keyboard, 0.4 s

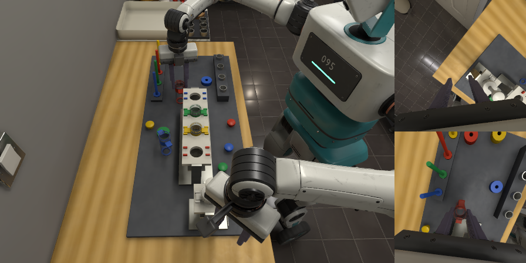R -56 674 753, 0 100 0, 99 0 17, 37. L 85 582 176, 0 100 0, -76 0 65, 50. Base. Camera 777, 1 79 61, 100 -2 0

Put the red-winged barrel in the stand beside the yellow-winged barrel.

R> r25 x5
